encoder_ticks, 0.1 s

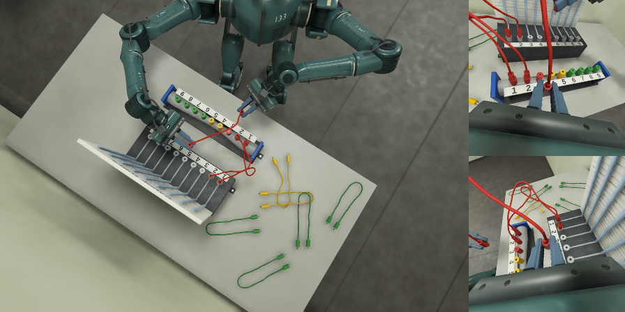R joints 105 44 -82 67 -55 68 -38, 618 -183 232, 36 70 -61, 89 -46 0, 13. L joints 125 34 -106 118 -101 38 51, 464 -24 178, 53 -60 -59, -74 -67 1, 15. Torso joints 195. Base. Camera 759 -8 1187, -13 -2 -99, -14 99 0
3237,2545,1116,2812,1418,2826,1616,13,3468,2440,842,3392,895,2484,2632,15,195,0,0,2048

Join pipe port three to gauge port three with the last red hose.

3169,2538,1118,2786,1412,2788,1556,0,3441,2415,831,3380,852,2484,2659,0,195,0,0,2048
